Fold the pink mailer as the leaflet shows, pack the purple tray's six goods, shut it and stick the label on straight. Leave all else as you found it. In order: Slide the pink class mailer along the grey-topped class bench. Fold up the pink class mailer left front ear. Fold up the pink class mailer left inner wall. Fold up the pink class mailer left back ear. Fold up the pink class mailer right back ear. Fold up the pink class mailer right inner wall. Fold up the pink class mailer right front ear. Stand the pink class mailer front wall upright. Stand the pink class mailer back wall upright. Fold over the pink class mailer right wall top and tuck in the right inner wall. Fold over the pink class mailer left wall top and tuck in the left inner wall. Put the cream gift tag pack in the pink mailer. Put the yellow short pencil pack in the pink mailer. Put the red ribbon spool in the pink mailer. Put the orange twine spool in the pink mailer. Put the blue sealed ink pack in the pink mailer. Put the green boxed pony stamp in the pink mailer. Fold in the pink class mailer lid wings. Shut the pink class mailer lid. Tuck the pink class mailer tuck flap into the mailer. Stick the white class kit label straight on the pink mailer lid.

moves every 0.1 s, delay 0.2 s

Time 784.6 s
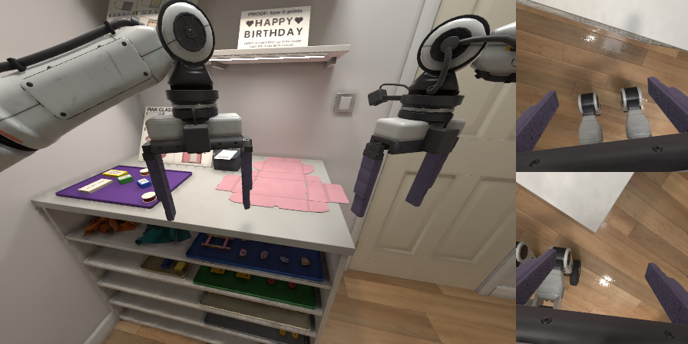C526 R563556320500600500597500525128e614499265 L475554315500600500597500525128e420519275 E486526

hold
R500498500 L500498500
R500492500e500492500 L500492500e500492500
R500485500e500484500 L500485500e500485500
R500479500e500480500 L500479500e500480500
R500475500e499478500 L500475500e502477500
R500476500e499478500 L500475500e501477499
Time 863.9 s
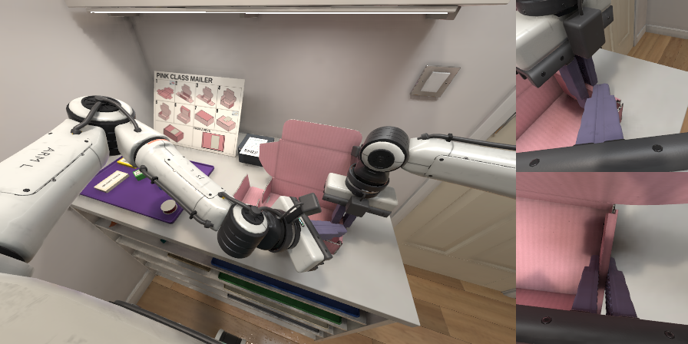C543 R551609308500600500594500465009e609533262 L547594299581552528532501405000e431537317 E517543

L496530501
R499499500
hold
L496530501
hold
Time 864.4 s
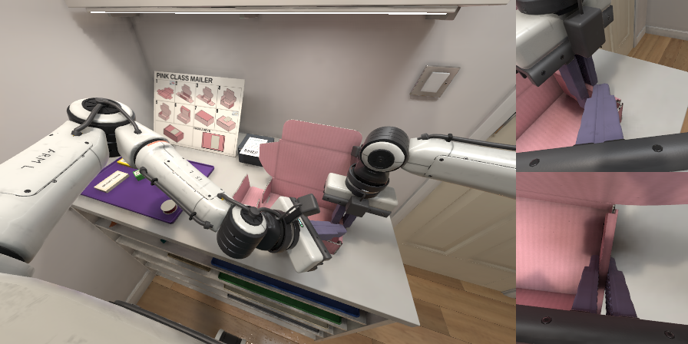C543 R551609308500600500593500465009e609533262 L547594299581551528532501405000e431538317 E517543

hold
hold
hold
R499499500500500501490 L499508500
L498489499496499509500e510464499
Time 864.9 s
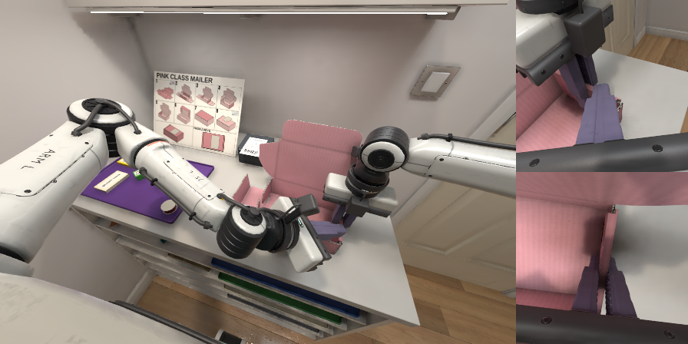C543 R551609308500600500593500464009e609533262 L547594299581551528532501405000e430538317 E517543

L482480501497498509500e494454495
L464479505497497510500e474454490
L457488515494492513500e472456486
L460493525492487515500e480458484
L464495528491484516500e488462484
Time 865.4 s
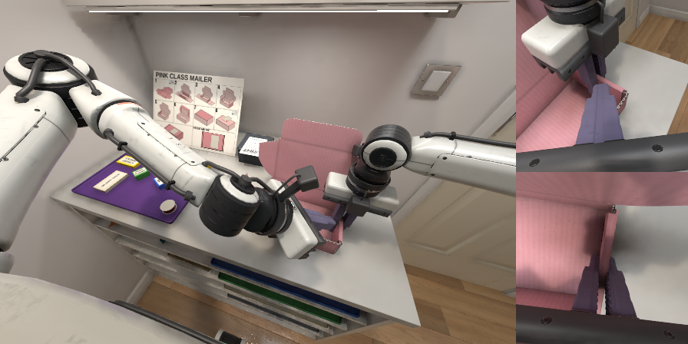C543 R550608308500600500593500464009e609532261 L536587301571564528537499407000e426522315 E517543

L464495528491484516500e491469485
L463495528491484516500
L462496527490484515500
L459499526489484514500
L455502526488484512500
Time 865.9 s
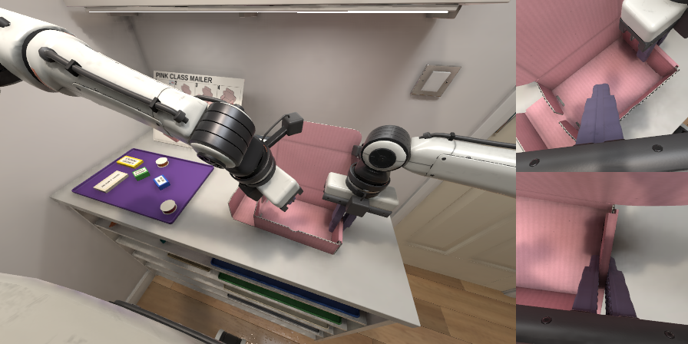C543 R550609308500600500593500464009e609532261 L518584314544584532560498420000e418504306 E517543

L452504525488484510500e482504494
L452505524488485509500e482504494
L453505523488485509500e486507497
L453506523487485510500e490507499
L453506523487485510500e494507500
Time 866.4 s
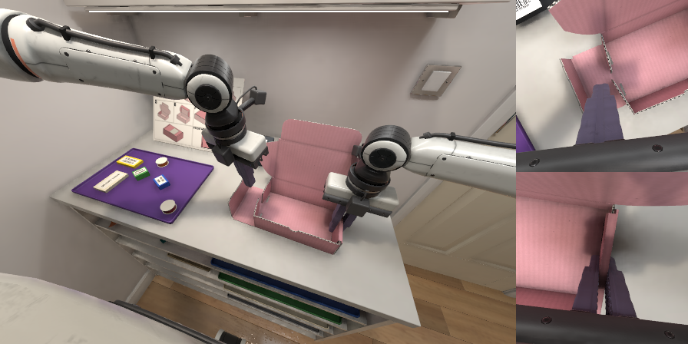C543 R550609308500600500593500464009e609532261 L490585329515597517583497445000e408505303 E517543

L457504521489486509500e496506501
L473502513493491505500e499503501
L491501504498497502500
hold
hold
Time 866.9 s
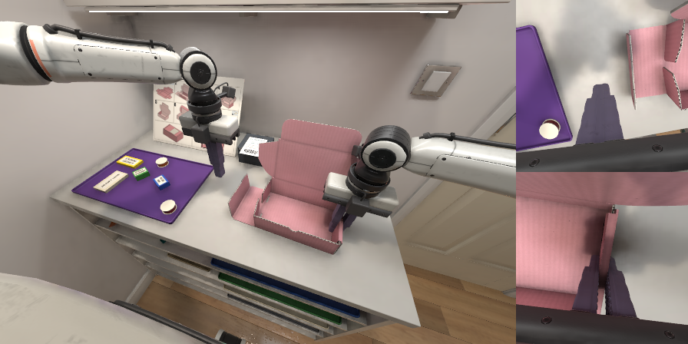C543 R550609308500600500593500464009e609532261 L470587338501600499594499465000e404508302 E517543

L502522502501500500540
L503543503500499500540
L504548501500499500540
L505543500501500500540e509514509
L506535498501500500532e510510508
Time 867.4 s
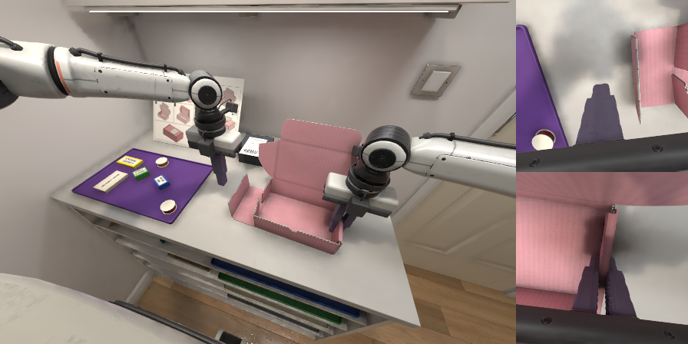C543 R550609308500600500593500465009e609532261 L471599339500600499594500466001e406512305 E517543

L507525497
L508513496
L510504496
L511502496
L511501496499500499500
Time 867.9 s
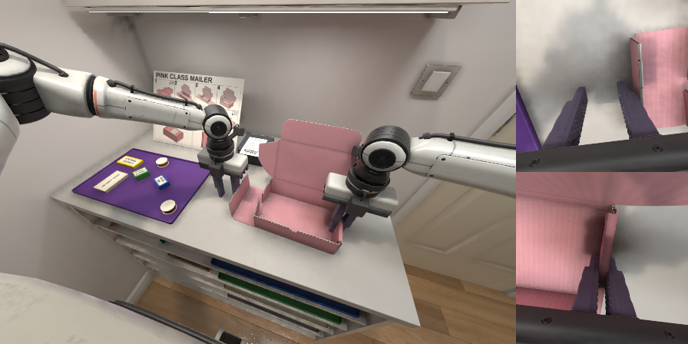C543 R551609308500600500593500464009e609533261 L474613338500600501594500466043e410517309 E517543

L509497496497500493500
L507492497495500486500
L506490498494500483500
L506492498493500483500
L507493497494500483500
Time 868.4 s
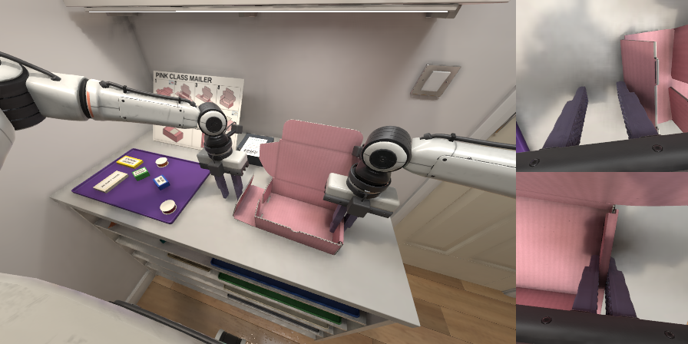C543 R551609308500600500593500465009e609533261 L478611337512599496593487466042e407519308 E517543

L507493497494500483500
L508493497494500483500e483512491
L509494497494500483500
L510494496493500483500
L511494496493500483500
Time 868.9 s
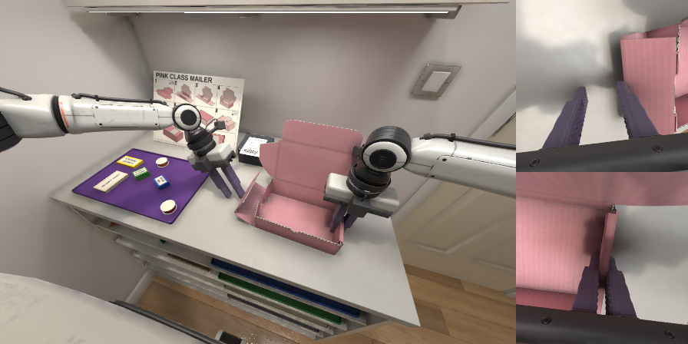C543 R551609308500600500593500465009e609533261 L480608336539591486586459469043e395527302 E517543

L512494496494500483500
L514492495495500484500
L516489494497500490500
L518487493
L520486492
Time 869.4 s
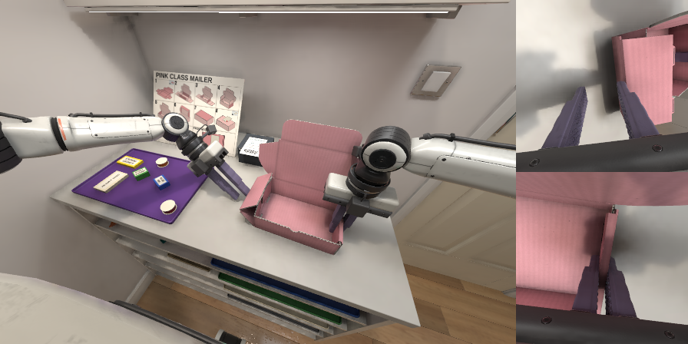C543 R551609308500600500593500464009e609533261 L486604333566572476567430475044e390536299 E517543

L520486493e507492505
L519488493500500501500e509489506
L519490493500500502500
L520497493502499505500
L519503493504500509500
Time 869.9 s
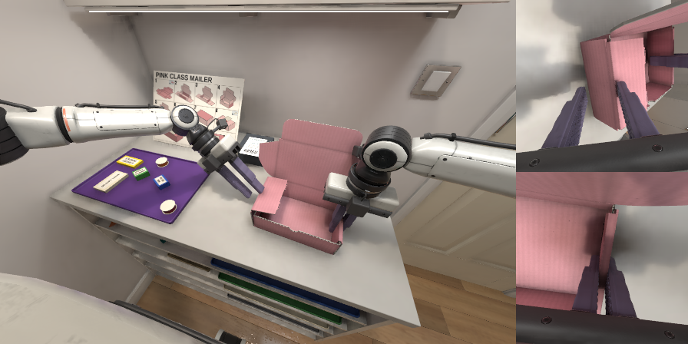C543 R550609308500600500593500464009e609532261 L497597329565572476567430475044e393532302 E517543

L515507494505500512500
L510507496505500514500
L506507497506500516500
L503506498506500516500e529474507
L502505499506500516500
